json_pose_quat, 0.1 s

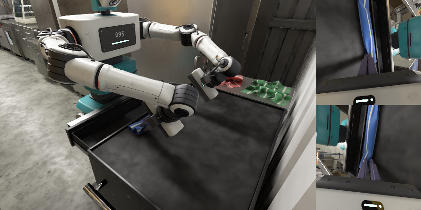R 441 -175 985, -66 17 -73, 74 0 -67, 10. L 441 44 983, -66 -17 -73, -74 0 67, 3. Base. Camera 780 -538 1382, -52 67 -53, 79 61 0
{"right": {"position": [0.441, -0.175, 0.985], "rotation": [0.311, -0.680, -0.635, 0.195], "gripper": 0.010}, "left": {"position": [0.441, 0.044, 0.983], "rotation": [0.310, 0.680, -0.635, -0.197], "gripper": 0.003}, "base": [0.000, 0.000, 0.000]}

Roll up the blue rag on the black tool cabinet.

{"right": {"position": [0.444, -0.175, 0.985], "rotation": [0.308, -0.681, -0.637, 0.192], "gripper": 0.005}, "left": {"position": [0.444, 0.044, 0.983], "rotation": [0.307, 0.681, -0.636, -0.194], "gripper": 0.006}}
